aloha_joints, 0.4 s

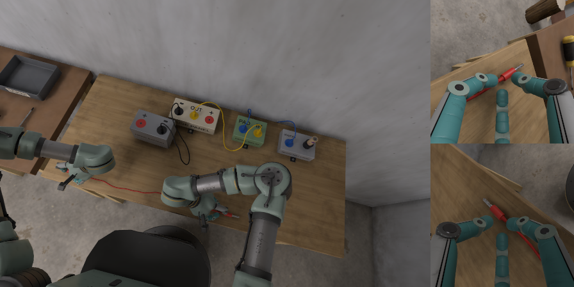R joints 89 10 -116 118 -140 135 150, 344 -158 37, 0 -66 -75, 0 75 -66, 20, tips 0 -23 146, 13 8 147, -14 8 147. L joints 94 50 -124 126 -155 133 132, 344 396 37, -13 65 -75, -14 74 66, 20, tips 0 23 147, 14 -8 146, -13 -8 147. Torso joints 372. Base. Camera 232 -69 898, 39 -1 -92, 24 -96 11
[1.643, 0.865, -2.163, 2.192, -2.710, 2.314, 2.298, 0.14, 0.000, 0.023, 0.147, 0.014, -0.008, 0.146, -0.013, -0.008, 0.147, 1.558, 0.172, -2.019, 2.065, -2.446, 2.361, 2.614, 0.14, 0.000, -0.023, 0.146, 0.013, 0.008, 0.147, -0.014, 0.008, 0.147, 0.372, 0.000, 0.000, 0.000]

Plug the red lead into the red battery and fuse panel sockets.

[1.596, 0.861, -2.202, 2.147, -2.759, 2.286, 2.303, 0.14, 0.000, 0.023, 0.147, 0.014, -0.008, 0.146, -0.014, -0.007, 0.146, 1.523, 0.178, -2.078, 2.041, -2.482, 2.342, 2.619, 0.14, 0.000, -0.023, 0.146, 0.013, 0.008, 0.146, -0.014, 0.008, 0.146, 0.372, 0.000, 0.000, 0.000]
